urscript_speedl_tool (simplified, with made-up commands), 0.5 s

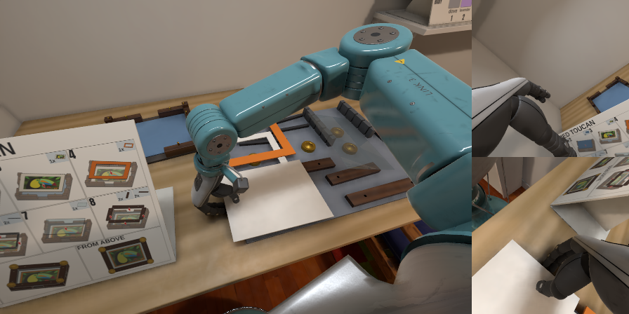R -21 427 222, 52 85 13, -82 53 -20, 28, tips 15 26 125, 24 68 125, 6 69 125. L -298 -24 77, -15 95 27, 44 31 -84, 96, tips 15 12 123, 21 -106 124, 4 -106 125. Base. Head -28 49. Camera 459, 0 75 66, 100 0 0

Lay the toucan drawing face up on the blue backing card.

right: speedl(in_tool([-0.001, -0.033, 0.020, 0.00, 0.00, 0.00]), a=5)
right: rq_move(181)
right: set_thumb([0.000, 0.000, 0.000])
right: set_index([0.000, 0.000, 0.000])
right: set_middle([0.000, 0.000, 0.000])
left: speedl(in_tool([0.000, 0.000, 0.000, 0.00, 0.00, 0.00]), a=5)
left: rq_move(0)
left: set_thumb([0.000, 0.000, 0.000])
left: set_index([0.000, 0.000, 0.000])
left: set_middle([0.000, 0.000, 0.000])
set_base([0.000, 0.000, 0.000])
set_head([0.00, 0.00])
